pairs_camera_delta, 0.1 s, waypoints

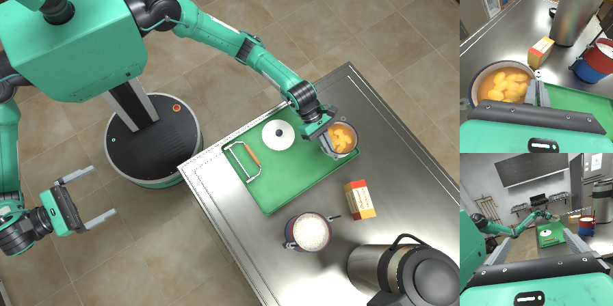R -316 93 748, 86 -46 21, 50 85 -17, 110. L 328 -15 1019, 51 79 35, -79 59 -18, 5. Base. Camera 1085, 0 -29 -96

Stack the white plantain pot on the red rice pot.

R: position x=+0 y=+0 z=+0 rotation rx=+0.0 ry=+0.1 rz=+0.0 | L: position x=+0 y=-4 z=-13 rotation rx=+0.0 ry=+0.1 rz=+0.6 grip=-5 | base forward=+0 left=-1 turn_left=+0.0
